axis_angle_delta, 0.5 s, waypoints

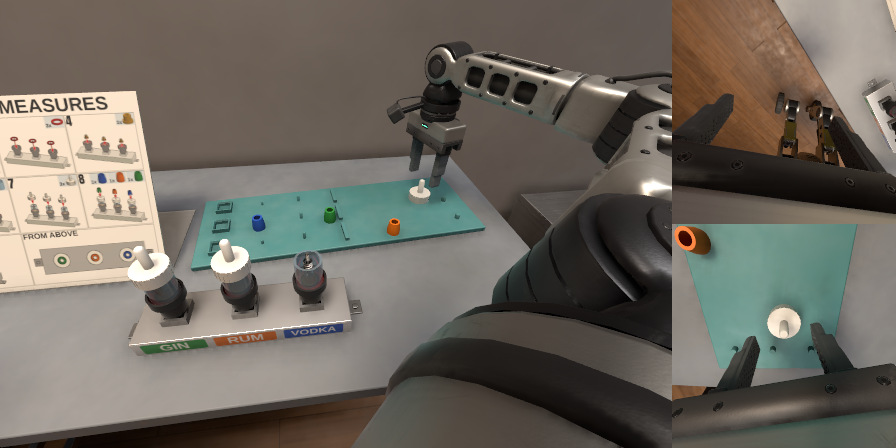R 329 -591 958, 0 1 -100, 92 -40 0, 60. L 452 251 1179, 0 0 -100, 0 -100 0, 110. Base. Head -47 41. Camera 98 -62 1284, 51 -56 -65, -74 -68 0

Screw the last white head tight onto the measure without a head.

right position: 0.0 0.0 -5.0; rotation: -0.70 -0.65 0.30 0.4
left position: 0.0 0.0 0.0
base: 0.0 0.0 0.0
